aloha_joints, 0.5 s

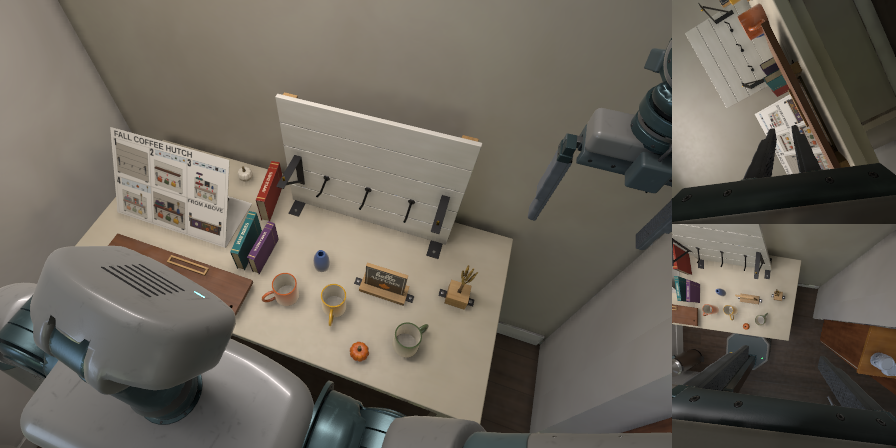R joints -8 130 32 102 -46 98 -150, 439 -411 708, 0 0 -100, 0 -100 0, 128. L joints -4 65 -94 91 -97 -95 44, 262 470 95, 99 -10 -1, 2 33 -94, 29. Torso joints 844. Base. Camera 13 -217 1200, 52 22 -83, 36 -93 -2
[-0.074, 1.138, -1.646, 1.597, -1.694, -1.658, 0.763, 0.23, -0.144, 2.270, 0.551, 1.788, -0.811, 1.702, -2.619, 1.00, 0.844, 0.000, 0.000, 0.000]

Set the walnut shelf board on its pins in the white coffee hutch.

[-0.084, 0.992, -1.600, 1.347, -1.592, -1.677, 1.214, 0.23, -0.146, 2.271, 0.551, 1.787, -0.812, 1.701, -2.620, 1.00, 0.844, 0.000, 0.000, 0.000]
